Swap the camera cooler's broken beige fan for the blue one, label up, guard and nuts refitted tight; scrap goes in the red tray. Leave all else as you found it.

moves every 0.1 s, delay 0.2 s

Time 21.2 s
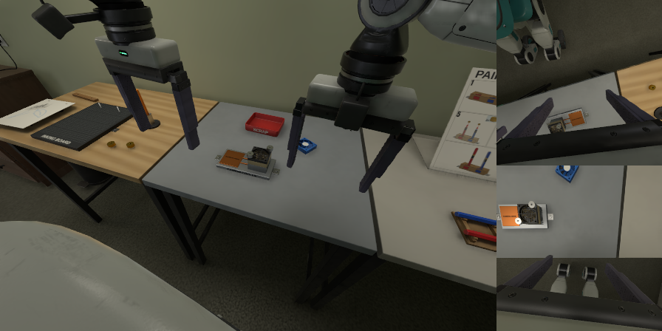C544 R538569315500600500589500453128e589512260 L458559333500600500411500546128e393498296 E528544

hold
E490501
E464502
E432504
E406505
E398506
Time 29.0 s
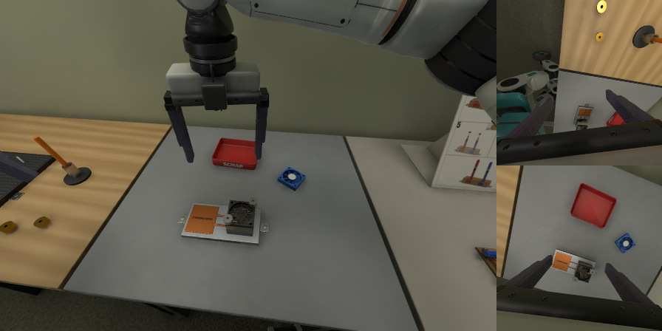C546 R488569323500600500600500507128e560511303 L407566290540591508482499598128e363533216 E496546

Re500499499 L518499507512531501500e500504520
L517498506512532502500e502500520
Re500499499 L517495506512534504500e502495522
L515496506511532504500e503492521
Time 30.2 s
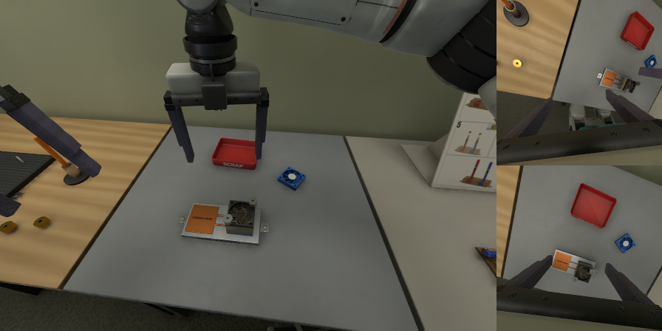C546 R488569323500600500600500507128e560511303 L423562296529596498590474536128e366527239 E496546

L498494501504519507500e505483505
L497494501503517507500e505483503
L496493500503515507500e505484501
L495493500503513506500e505485500
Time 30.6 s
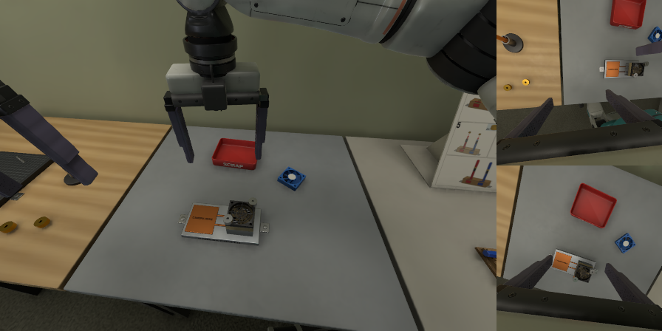C546 R488569322500600500600500507128e560511303 L422559297516599498599484500128e368520242 E496546

L495494500502512506500e504487499
L495495500501510505500e504488499
L495495500501509504500e503491499
L496495500501507504500e503491499
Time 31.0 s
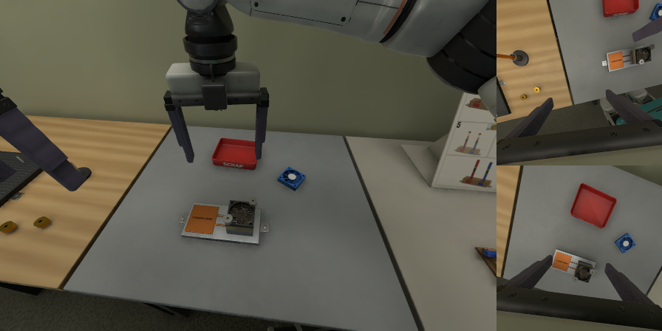C546 R488569323500600500600500507128e560511303 L421557297507600499598493482128e370513243 E496546

L497496500501505503500e503492499
L498498500500504502500e502494499
L498499500500503501500
L499499500500501501500
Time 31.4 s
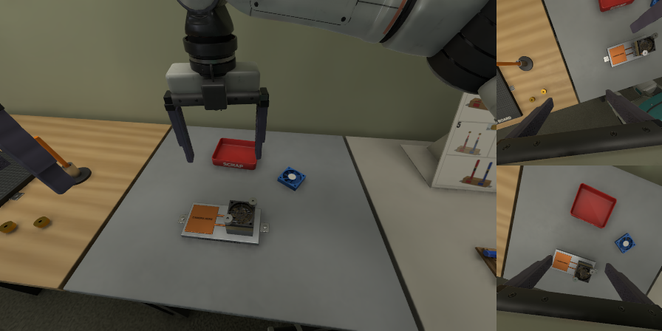C546 R488569323500600500600500507128e560511303 L419555297501600500596499470128e371509242 E496546

hold
L500500500
hold
hold
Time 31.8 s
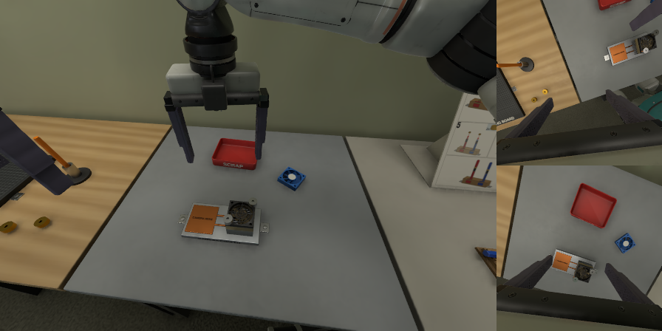C546 R488569322500600500600500507128e560511303 L418554297500600500595500469128e371508242 E496546

hold
R505500500 L505501500500502500500
R511501500500501500494 L511503500500504500490
R522502499500502500500 L521507500500507500500
R532502499500502500487 L529510501500510500478
R543503499500503500500 L539513501500513500500e514486519
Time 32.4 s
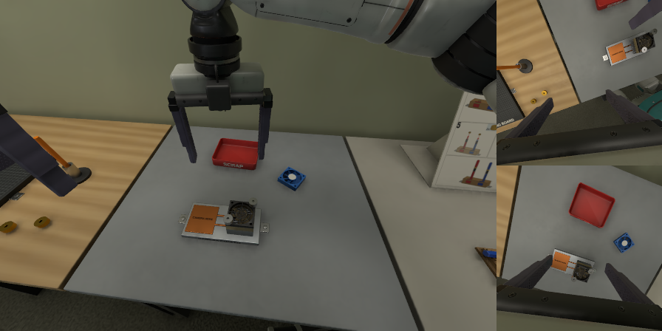C546 R490569322500600500600500507128e562511303 L420555297500600500594500466128e372508243 E496546

R550504499500503500494 L547515501500515500485e519484524
R553504499500503500500 L550516501500517500500e523485529
R554503499499504500493 L551516502500517499487e526487531
R554503498499504499500 L551517502500517499500e529489532
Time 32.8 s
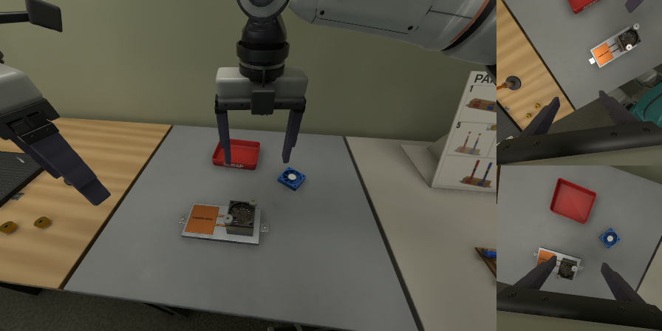C546 R505570322500600500600500503109e580513301 L434560297499600500588500452096e378502251 E496546

R554504498499503499493 L551517501500518499488e532492533
R554504499500503499500 L551516501500518499500e535494532
R554504499500504499493 L551516502500517499489e537496531
R553504498500504500500 L550516502500516499500e539499530
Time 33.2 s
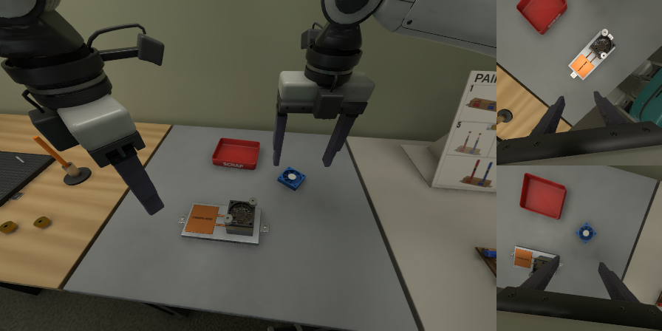C546 R531572321500600500600500497095e600516293 L459568298499600500570500428069e391497266 E496546

R551503498500504500496 L547516502501516499493e538502527
R545503499499503499500 L540514502501514499500e533504521
R537503499499502499500 L531512501500511499500e526505515
R525502499 L518516501500509499500e516507511
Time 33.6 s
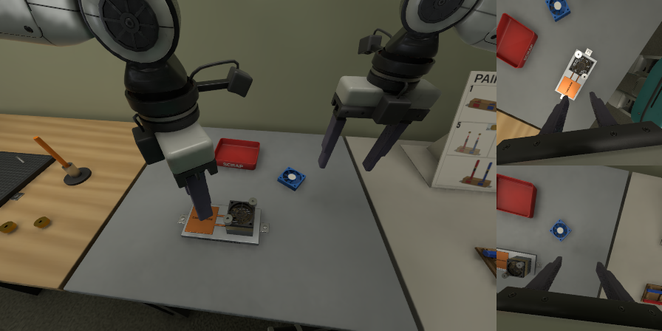C546 R554574321499600501600501492084e617521281 L480575298499600500549500413051e409496279 E496546

R515501500500501499500 L508520501500508499500e507509508
R506500500 L502518500500505499500
L500512500
L500506500
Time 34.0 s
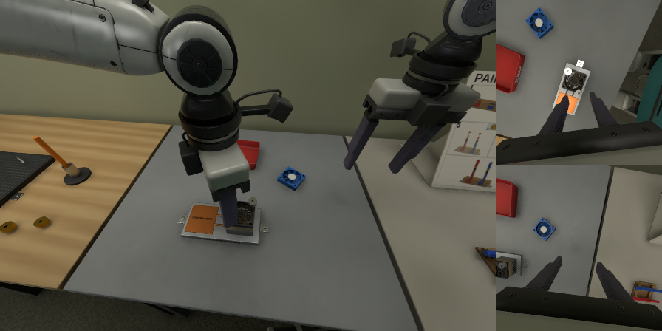C546 R566574320499600500599501490084e623524274 L489581298499600500537500407051e417499285 E496546

R500500500
hold
hold
L500504500500500500489
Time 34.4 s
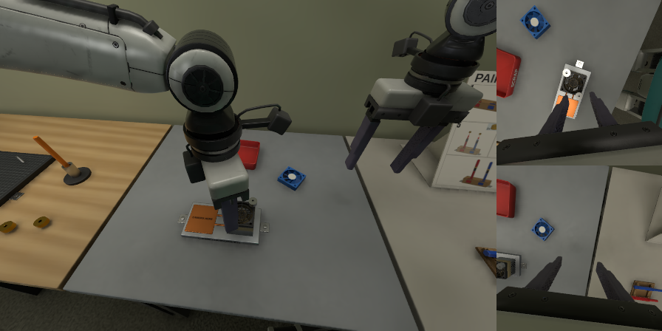C546 R567574320500600500599500489084e623523274 L490585299500600500534500406051e418501286 E496546

L500508500500500500482
L499511500
L499513501
L500512501
L500509500
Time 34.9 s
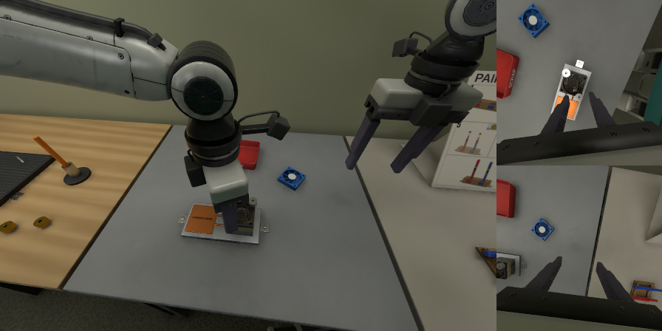C546 R567574320500600500599500489084e623524274 L489588299500600500534500406036e418502287 E496546

L500505500
hold
hold
L500499500500500500467
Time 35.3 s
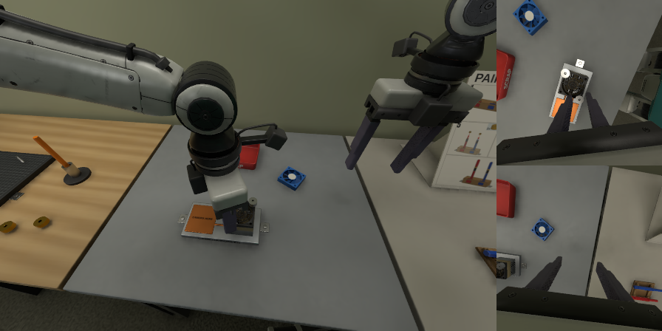C546 R567574320500600500599500489084e623524274 L489592299500600500534500406033e418504288 E496546

hold
hold
hold
hold
hold
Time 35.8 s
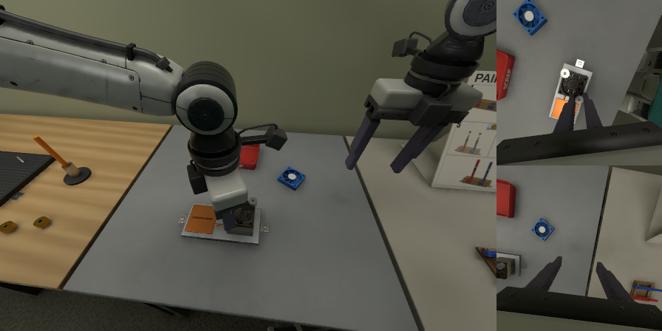C546 R567574320500600500599500489084e623524274 L489592299500600500534500406019e418504288 E496546

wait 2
L500500500500487500500e503493498
L500500500500472500500
L500500501500459500500e505489495
L500500501500451500500
L500500501500448500500e507485493
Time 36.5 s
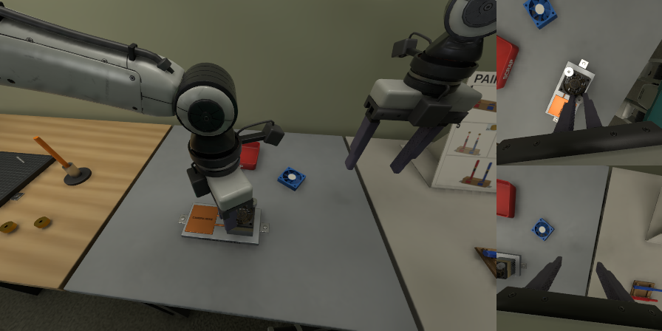C546 R567575320500600500599500489084e623524274 L489593299500600500552500415019e419502287 E496546

L500500501500447500500
L500500501500447500500e509484492
L500500501500447500500
L500500501500447500500e511484491
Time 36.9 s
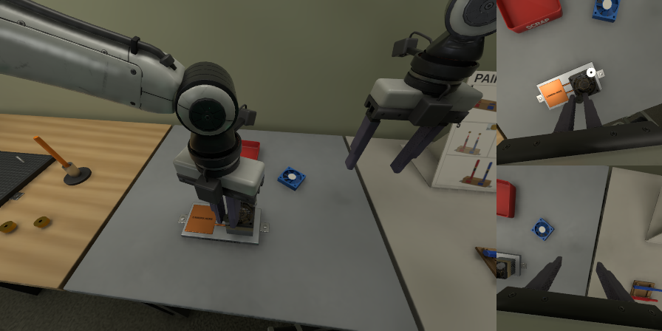C546 R567574320500600500599500489084e623524274 L489592299500600500594500465019e421496284 E496546

L500500501500447500500
L500500501500447500500e514483489
L500500501500448500500
L499500501500447500500e516483488
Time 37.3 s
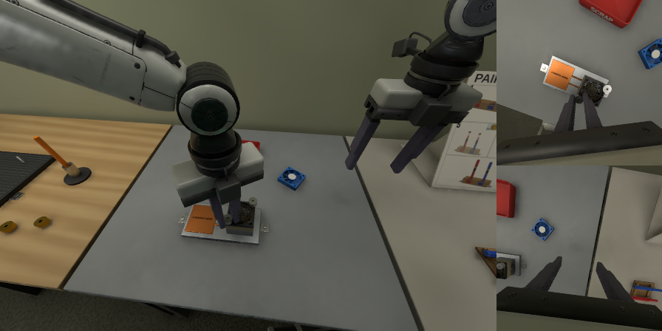C546 R567574320500600500599500489084e623524274 L490592299500600500586500551019e425489281 E496546

L499500501500447500500e511489492
L499500501500447501500e505496497
L499500501500447501500e500501501
L499500500500447500500e500501500
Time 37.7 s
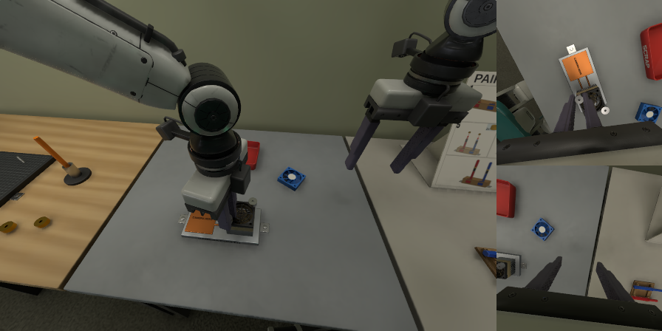C546 R567575320500600500599500489084e623524274 L489592299501600500524500597019e431483276 E496546

L499500500500447500500e501499499
L499500500500447500500e501500500
L499500500499447500500e500500500
L499500500499447500500e501499499
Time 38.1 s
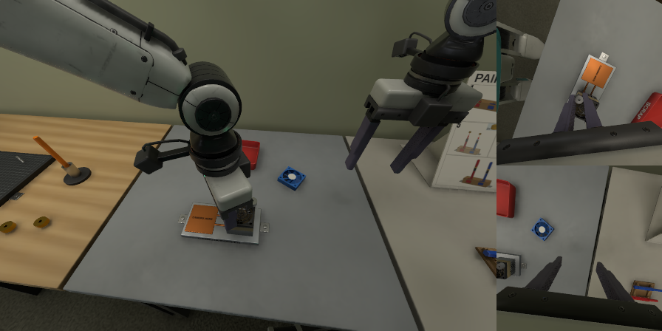C546 R567574320500600500599500489084e623524274 L490592299500600500447500585019e431483276 E496546

L500500500500447500500e500500500
L500500500500448500500e499501501
L500500500500448500500e499501501
L500500500500447500500e499500500
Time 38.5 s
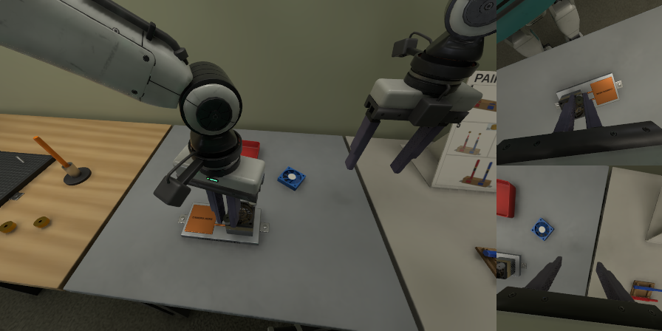C546 R567574320500600500599500489084e623524274 L489592299500600500402500521019e432483276 E496546

L500500500500447500500e501499499
L500500500500447500500e500499500
L500500500500447500500e499500500
L500500500500447500500
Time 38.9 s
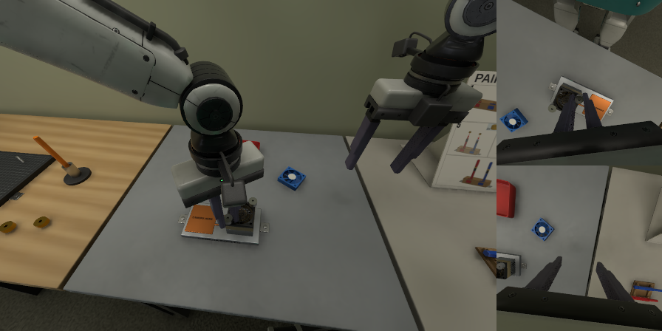C546 R567574320500600500599500489084e623524274 L489592299500600500411500454018e432483276 E496546

L500500500500447500500
L500500500500447500500e518485486
L500500500500449500500
L500500500500456500500e523486483
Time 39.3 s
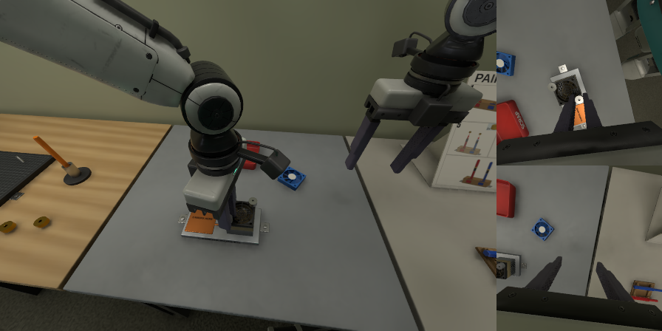C546 R567574320500600500599500489084e623524274 L489592299500600500481500402018e434480274 E496546

L500500500500466500510e531484478
L500500501500481500500
hold
hold
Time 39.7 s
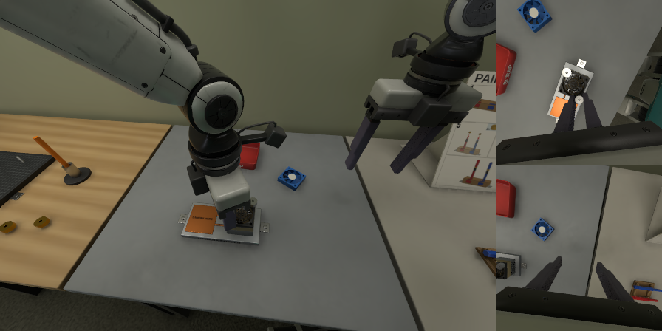C546 R567574320500600500599500489084e623523274 L489592299500600500540500408019e445474266 E496546

hold
hold
hold
hold
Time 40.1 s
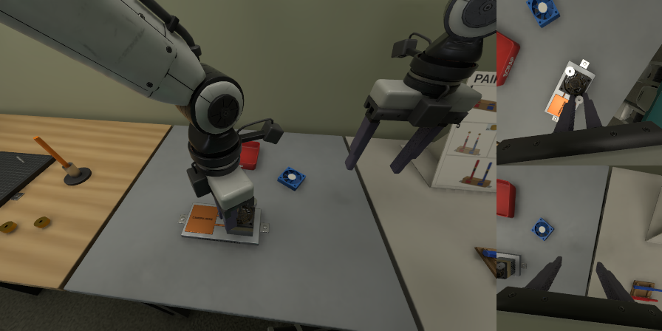C546 R567575320500600500599500489084e623524274 L489592299500600499550499413018e446473265 E496546

hold
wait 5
L500500499
hold
hold
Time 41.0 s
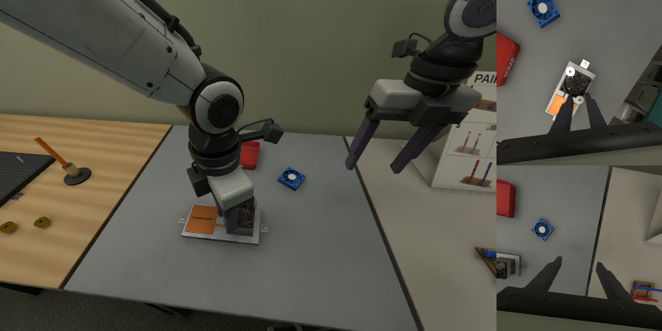C546 R567575320500600500599500489084e623524274 L489592299500600500549500413028e446473265 E496546

hold
L500500500500513500500
L500500500500528500500e482508512
L500500500500540500500
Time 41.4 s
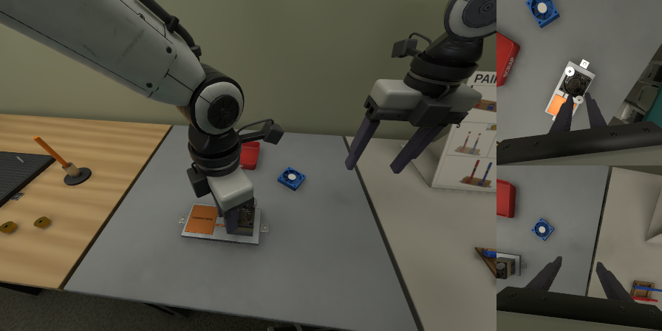C546 R567575320500600500599500489084e623524274 L489592299500600500547500412028e446473265 E496546

L500500500500548500500
L500500499500552500500e474517519
L500501500500552500500
L500501501500552500500
